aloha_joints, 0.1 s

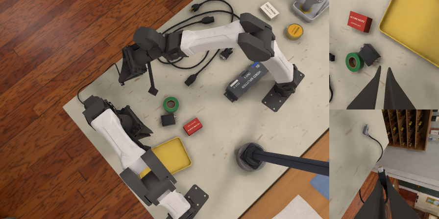R joints 32 36 84 1 72 67, 518 97 123, 52 70 -48, 11 51 86, 9. L joints 9 21 90 80 61 -3, 320 178 106, -26 -45 -86, 10 87 -48, 11. Camera 118 254 1070, 22 -17 -96, -76 -65 -5
[0.158, 0.373, 1.576, 1.404, 1.069, -0.060, 0.15, 0.561, 0.621, 1.466, 0.018, 1.249, 1.169, 0.12]

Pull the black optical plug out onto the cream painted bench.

[0.141, 0.362, 1.580, 1.393, 1.046, -0.053, 0.71, 0.573, 0.607, 1.471, 0.071, 1.269, 1.170, 0.05]
